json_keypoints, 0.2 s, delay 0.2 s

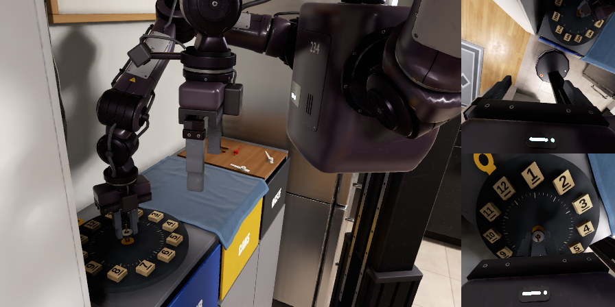R 486 -63 67, -1 -1 -100, -89 -45 1, 23. L 329 161 342, 0 0 -100, -28 -96 0, 110. Base. Camera 365 605 553, -14 -90 -40, -99 14 5
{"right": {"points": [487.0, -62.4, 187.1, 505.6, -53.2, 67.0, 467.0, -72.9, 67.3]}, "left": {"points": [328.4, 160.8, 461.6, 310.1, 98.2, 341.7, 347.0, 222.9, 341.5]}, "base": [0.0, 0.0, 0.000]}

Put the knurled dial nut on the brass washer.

{"right": {"points": [486.6, -62.2, 176.2, 501.4, -55.1, 56.1, 470.8, -70.7, 56.3]}, "left": {"points": [328.4, 160.8, 461.6, 310.2, 98.3, 341.6, 347.0, 223.0, 341.6]}, "base": [0.0, 0.1, 0.000]}
